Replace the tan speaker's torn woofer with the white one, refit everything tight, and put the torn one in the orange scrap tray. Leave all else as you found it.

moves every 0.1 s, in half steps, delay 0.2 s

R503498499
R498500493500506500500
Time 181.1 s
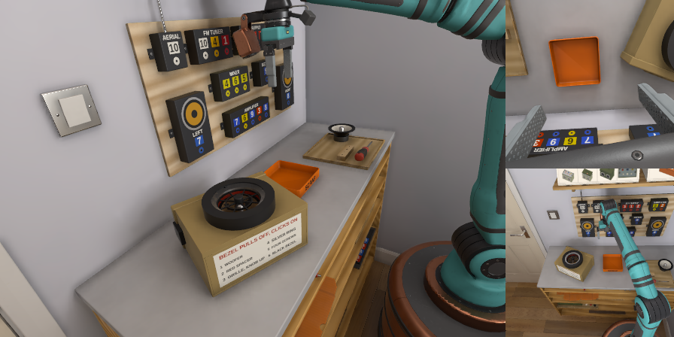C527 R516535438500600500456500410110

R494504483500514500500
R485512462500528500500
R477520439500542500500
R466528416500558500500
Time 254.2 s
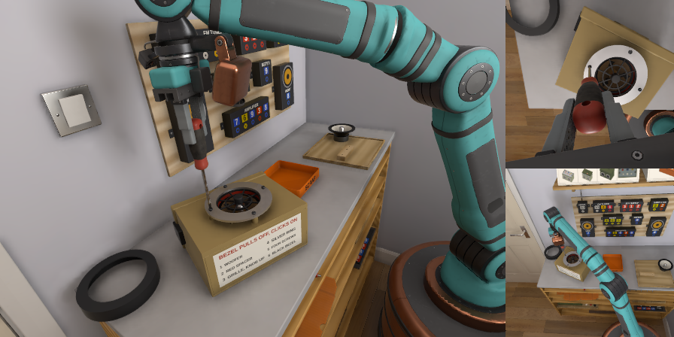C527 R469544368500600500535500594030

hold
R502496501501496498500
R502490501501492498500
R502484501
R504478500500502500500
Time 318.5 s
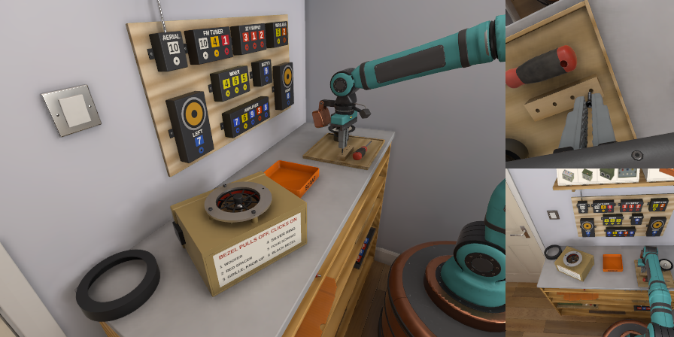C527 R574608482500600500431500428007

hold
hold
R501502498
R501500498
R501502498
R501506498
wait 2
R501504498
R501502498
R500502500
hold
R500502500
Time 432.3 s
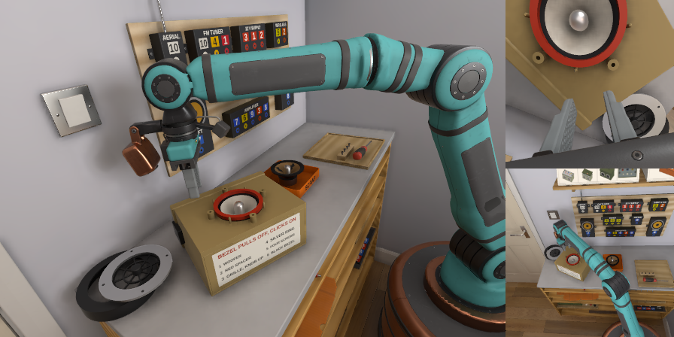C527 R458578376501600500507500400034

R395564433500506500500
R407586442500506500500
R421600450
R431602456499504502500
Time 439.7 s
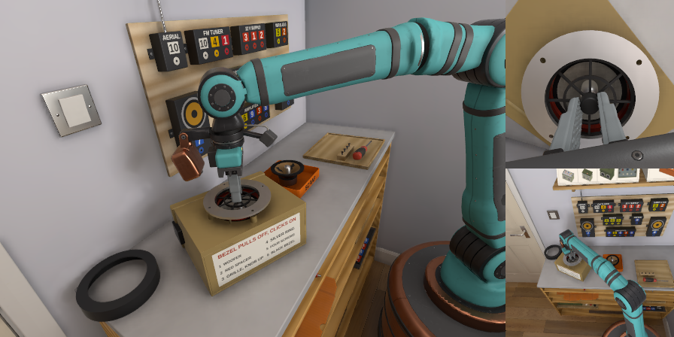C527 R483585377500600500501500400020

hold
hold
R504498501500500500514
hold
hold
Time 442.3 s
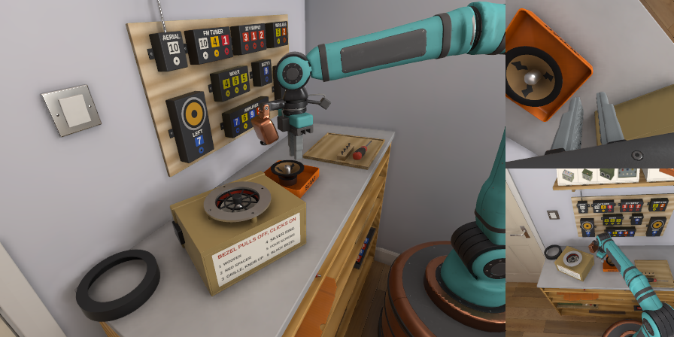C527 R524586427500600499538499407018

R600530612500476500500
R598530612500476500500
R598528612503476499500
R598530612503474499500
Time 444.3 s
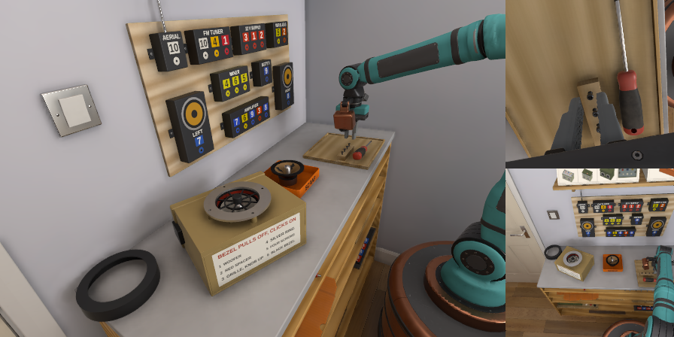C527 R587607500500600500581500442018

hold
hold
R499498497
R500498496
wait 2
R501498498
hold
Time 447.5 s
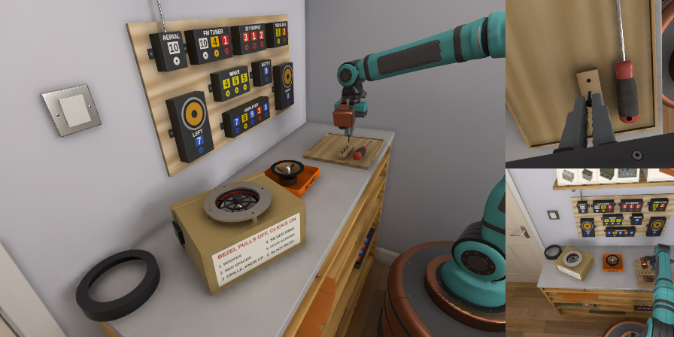C527 R583601495500600500586500448007

R415464389499444502500
R410464385499442502500
R410464383497442501500
R409464381497442501500
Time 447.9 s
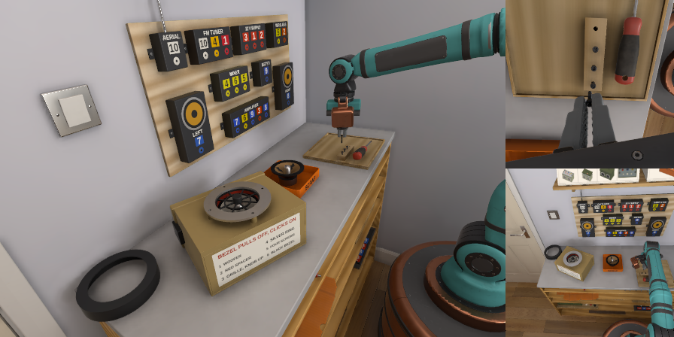C527 R570596478501600501597500475007

R409464381497442501500
R409464381499442502500
R409464381499442502500
R409464382499442502500
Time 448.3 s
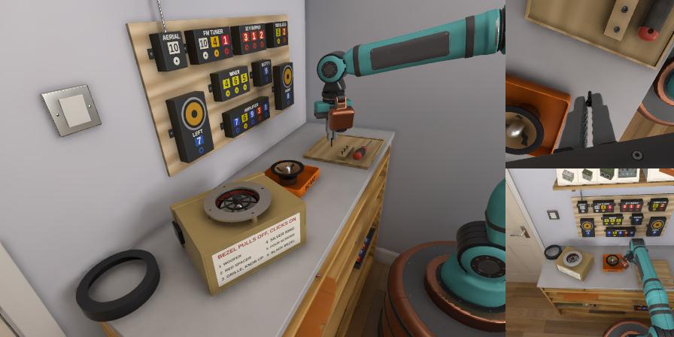C527 R557591462501600500600499502007

R409466382498440499500
R407466382498440499500
R407466380498440499500
R409464381497442501500
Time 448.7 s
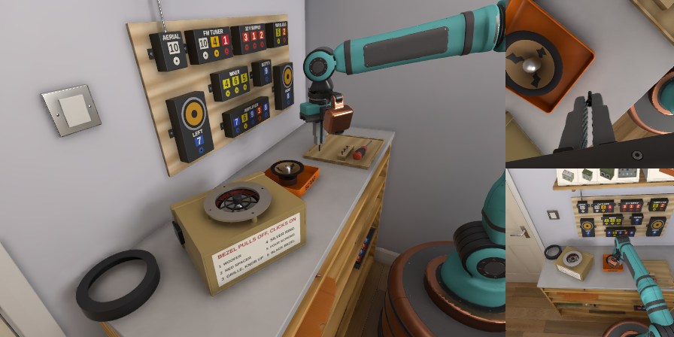C527 R541585442501600501593499537007

R409464381497442501500
R409464382499442502500
R407466382499442502500
R409466382499442502500
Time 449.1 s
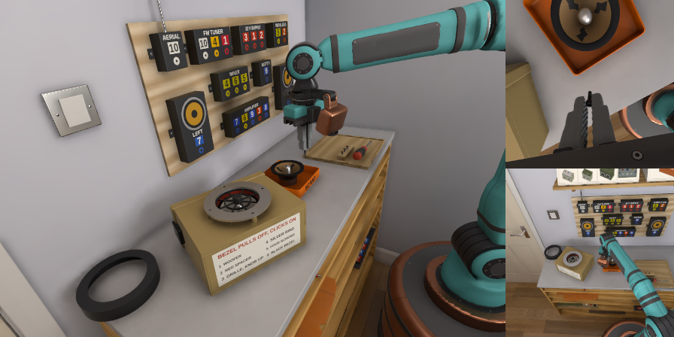C527 R526579423500600500576499565007

R409466382498442499500
R409464382498440499500
R410466385498442499500
R419472393499446502500
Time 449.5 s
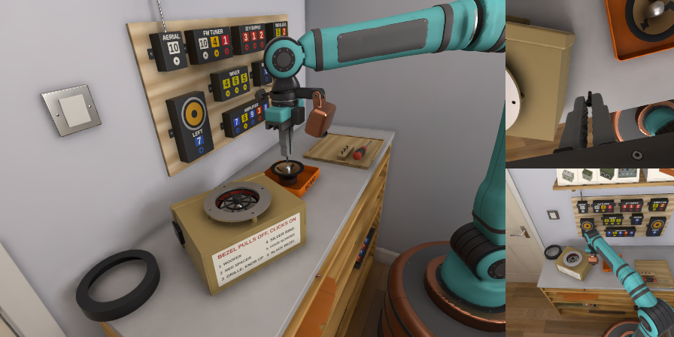C527 R513575407500600501555499583007

R431482408499454502500
R449498433499466502500
R467512457497478501500
R484514476
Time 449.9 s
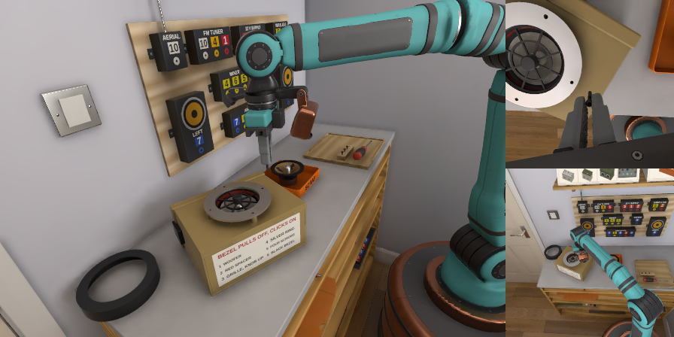C527 R500571390500600501529499596007

R495508490
R501502496500498500500
hold
hold
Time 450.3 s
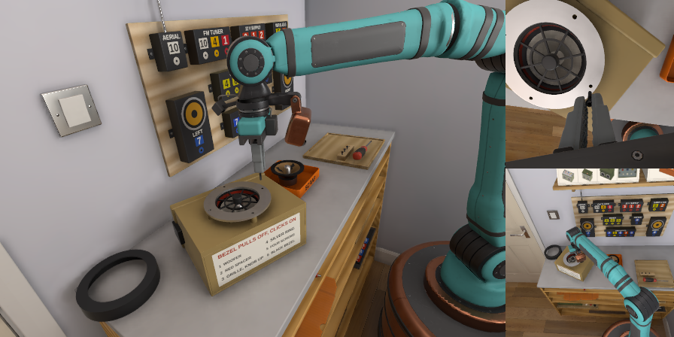C527 R497573386500600500523500597007

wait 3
R503496503
R505496504
hold
hold
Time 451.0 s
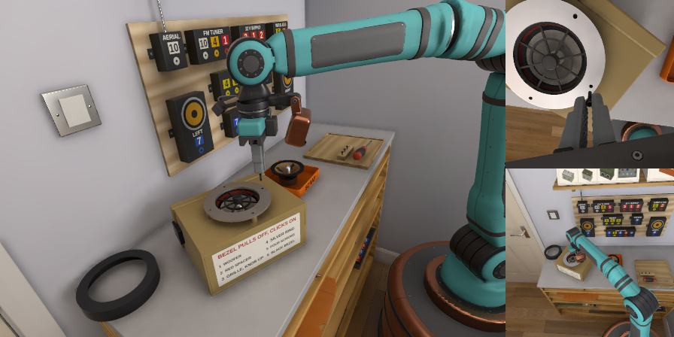C527 R497573386500600500522500598007

hold
hold
R504508501
R504518501
R504524501
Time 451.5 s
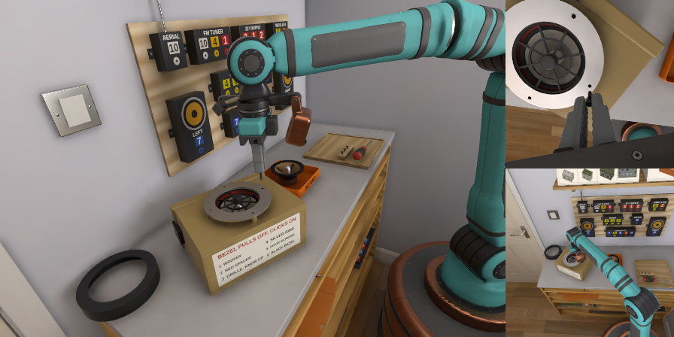C527 R497573386500600500522500597007

R502524501
R502522501
R502520501
hold
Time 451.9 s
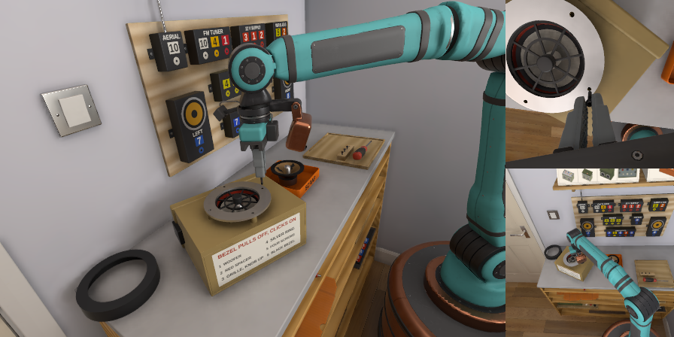C527 R497577386500600500522500597007

hold
hold
hold
R502502501
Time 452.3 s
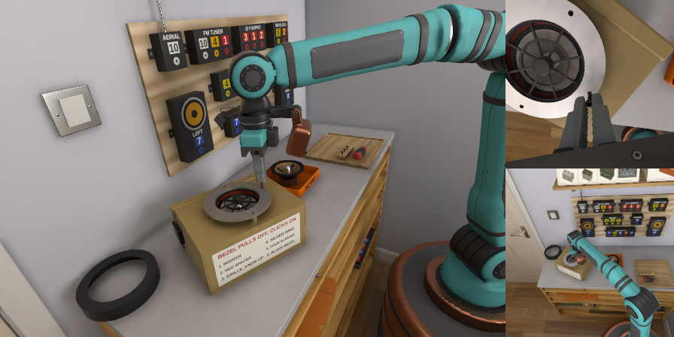C527 R497580386500600500522500597007

R502506501
hold
R504502500
hold
hold
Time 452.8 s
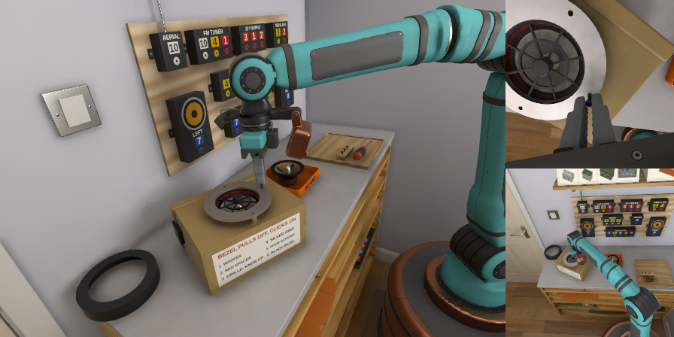C527 R497581386500600500522500597007

hold
R502498501
hold
R502504501
R504510501
R503514503
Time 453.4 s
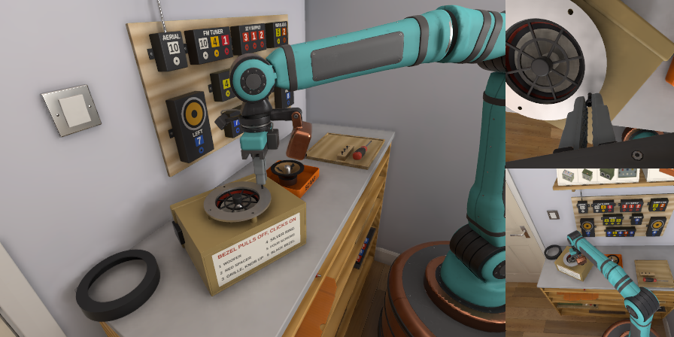C527 R497581386500600500522500597007

R503516503
R501516503
R502514501
R502510501
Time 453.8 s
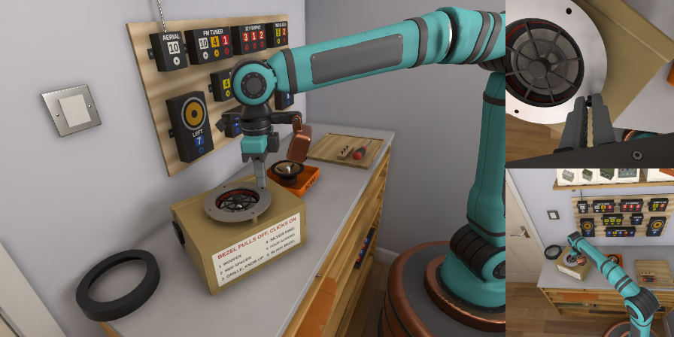C527 R497583386500600500522500597007

hold
hold
hold
R502500501500546500500
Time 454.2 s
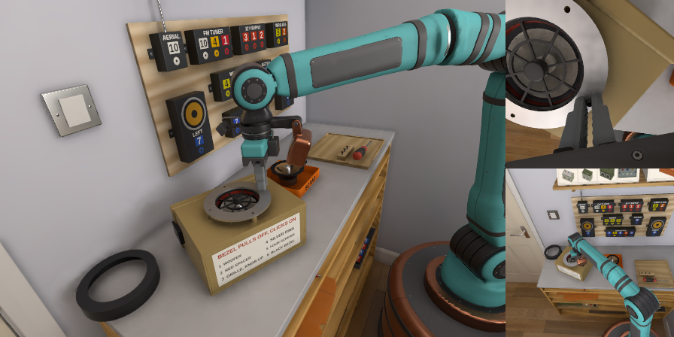C527 R497585386500600500522500597007

R502500501500592500500
R502500501500630500500
R502500501502644501500
R502500501502650501500
R502500501500650500500
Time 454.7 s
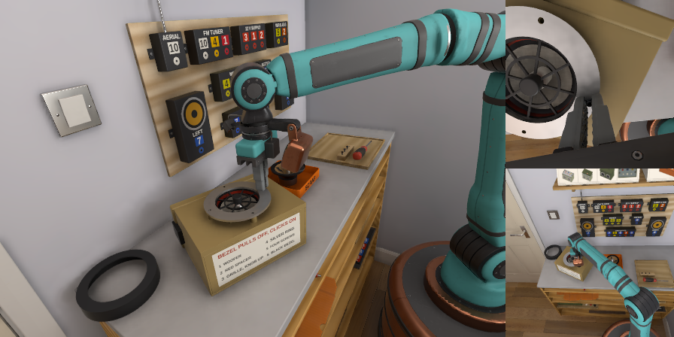C527 R497585386500600500556500583007

R502500501500652500500
R504500501500652500500
R504500501500652500500
R504500501500652500500
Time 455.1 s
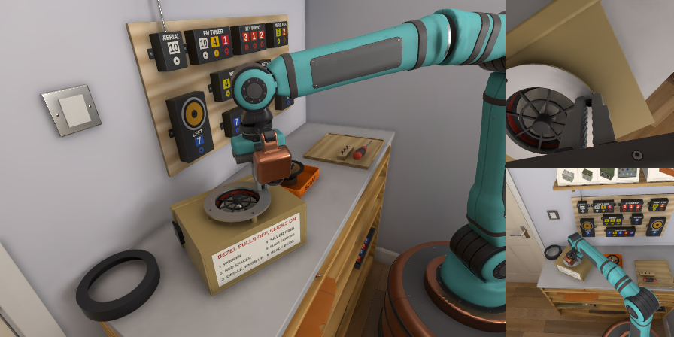C527 R497585386500600500599500516007

R504500501500652500500
R504500501500652500500
R504500501500652500500
R504500501500652500500
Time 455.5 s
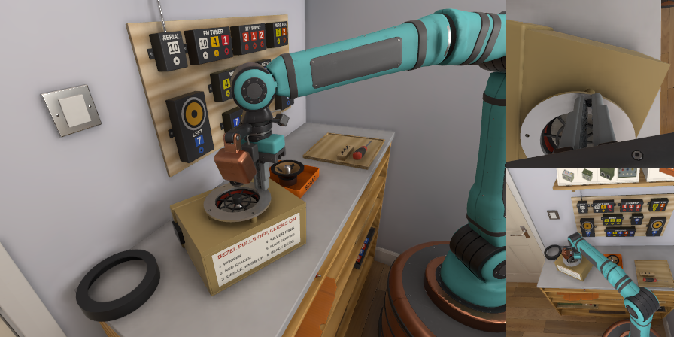C527 R497585386500600500578500438007

R504500501500652500500
R504500501500652500500
R504500501500652500500
R504500501500652500500
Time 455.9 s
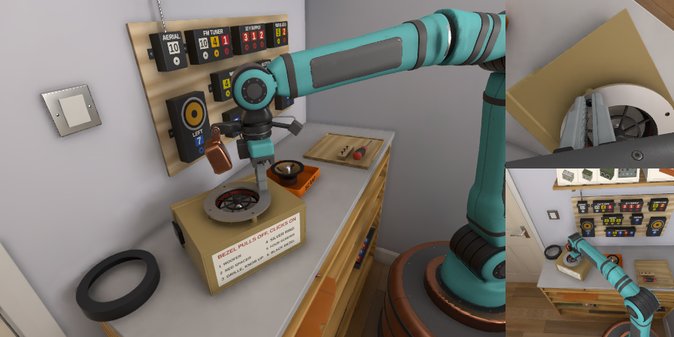C527 R497585386500600500507500400007

R504500501500652500500
R504500501500652500500
R504500500500652500500
R504500500500652500500
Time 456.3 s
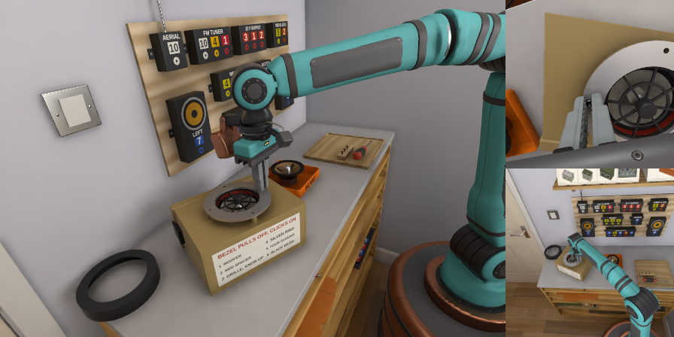C527 R497585386500600500431500427007

R504500500500652500500
R504500500500652500500
R504500500500652500500
R502500501500652500500
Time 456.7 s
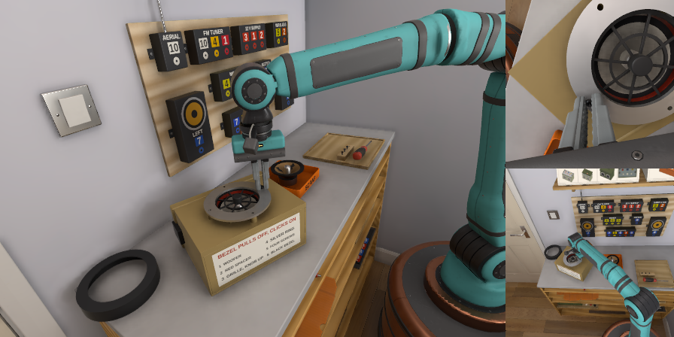C527 R497585386500600500400500502007

R502500501500650500500
R502500501500618500500
R502500501500574500500
hold
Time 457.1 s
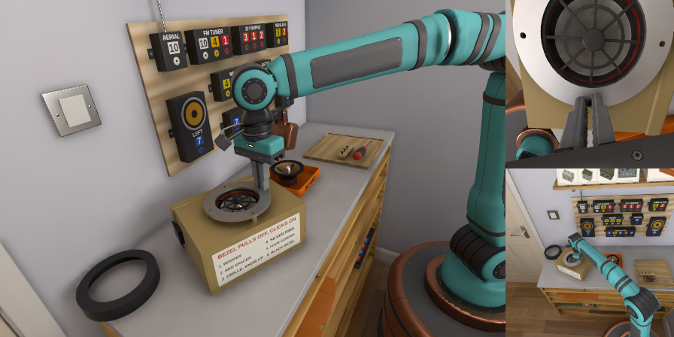C527 R497585386500600500441500581007

hold
hold
hold
R502500501500500500511
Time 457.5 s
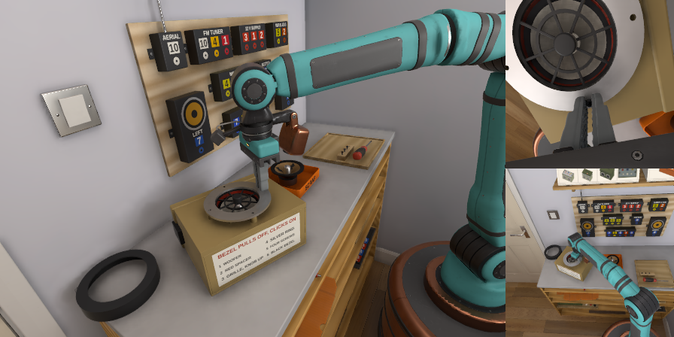C527 R497585386500600500460500592007

hold
hold
hold
R504482501
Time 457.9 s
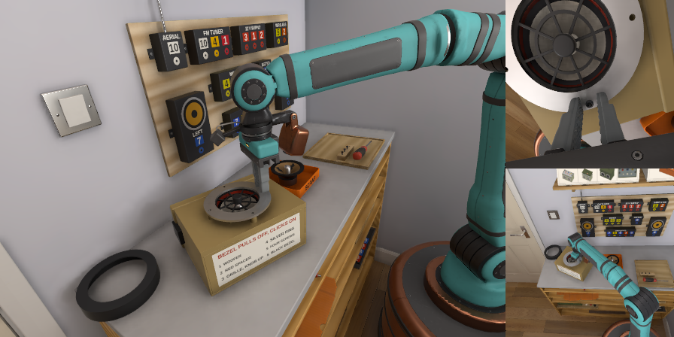C527 R497586386500600500460500592018

R506468502
R511462511499494502500
R520464521499486502500
R537480542500474500500
R554494564500460500500
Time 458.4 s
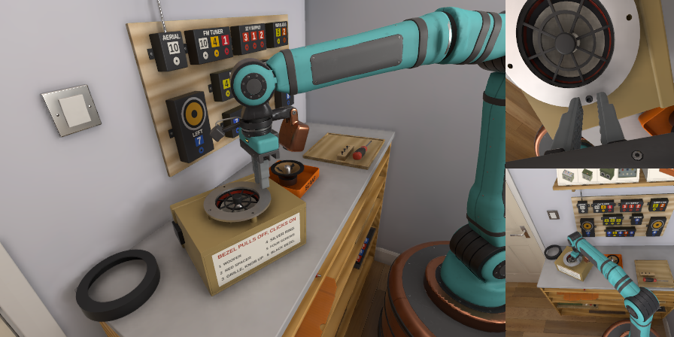C527 R498582387500600500459500591018

R571510586500448500500
R582518599500438500500
R589524606500434500500
R591526609500432500500
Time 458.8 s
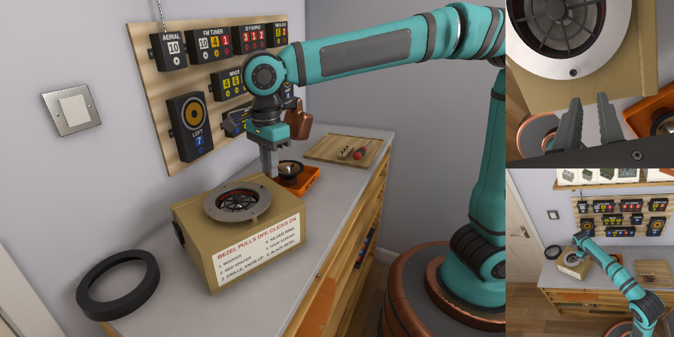C527 R504581395500600500444500583018

R592526611502430501500
R592526611502430501500
R592526609502430501500
R591528609502430501500
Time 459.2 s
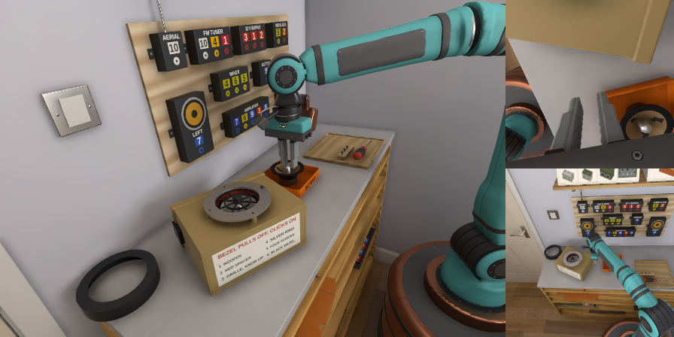C527 R518585412500600499417500556018

R591528609502430501500
R592528611502430501500
R592528611503430499500
R592526611503432499500
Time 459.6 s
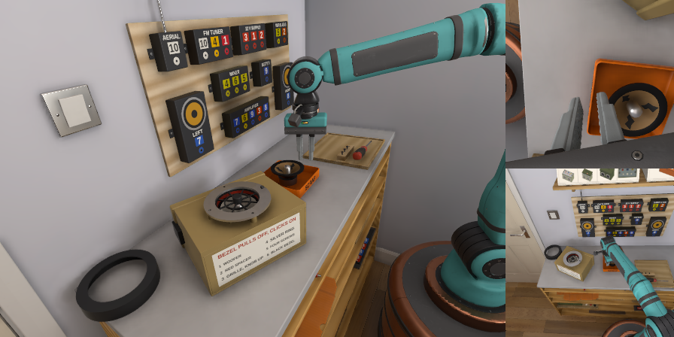C527 R532590429500600499402500521018

R590526610503432499500
R592528609502430501500
R592526611502430501500
R592528609502430501500
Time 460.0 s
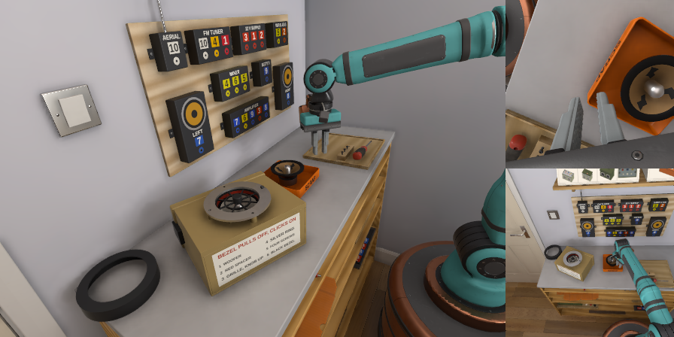C527 R546595447500600499401500483018

R590528610503430499500
R590528610503430499500
R590526610503430499500
R591526609501432498500
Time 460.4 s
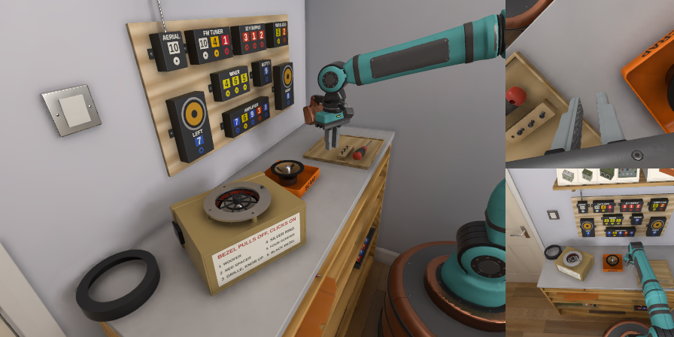C527 R560599465499600499415499447018

R586526603501434498500
R579524595502440501500
R563518576502452501500
R546512557502464501500
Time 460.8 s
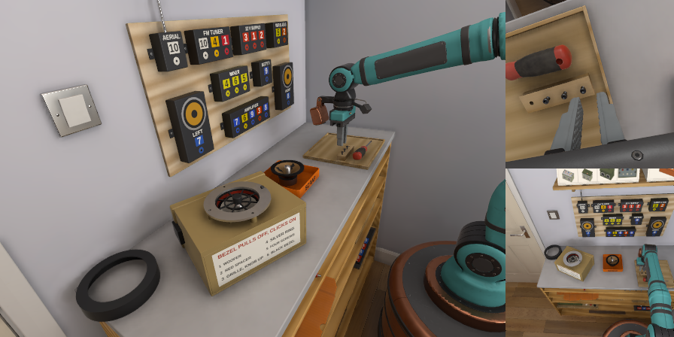C527 R574604482500600499441499419018

R530506533
R515502517
R506500507501496498500
hold
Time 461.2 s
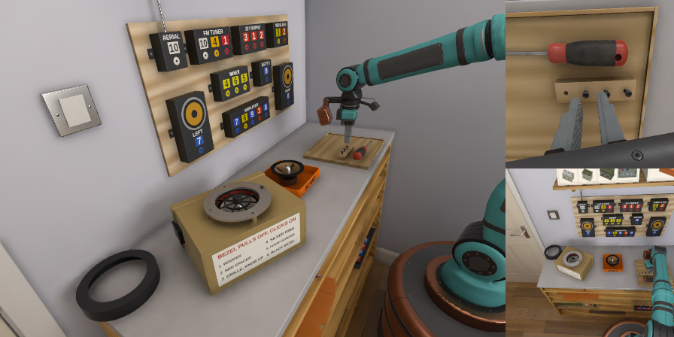C527 R582607492499600499461499408018

hold
hold
hold
hold
